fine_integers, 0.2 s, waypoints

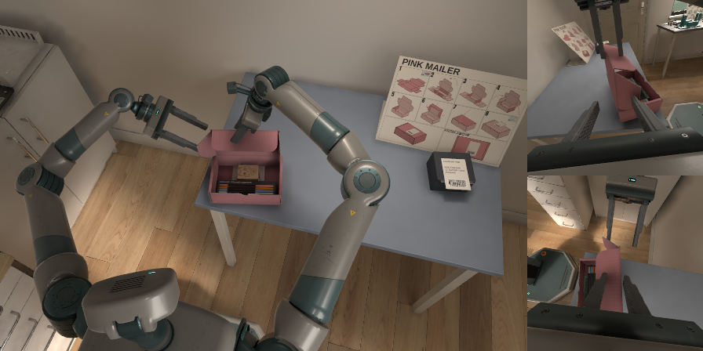R 664 22 220, -2 42 -91, 100 3 0, 38. L 668 152 156, 3 -86 -51, -100 -4 0, 75. Base. Camera -22 -260 1207, 49 15 -86, 24 -97 -3
66443,2176,22021,-19426,-20093,-4253,3842,66825,15250,15561,16239,-15682,9306,7493,0,0,0

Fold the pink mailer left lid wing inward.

66582,2165,21848,-19405,-20077,-4298,3838,66696,11506,15547,16122,-15727,9260,7484,-8,52,0
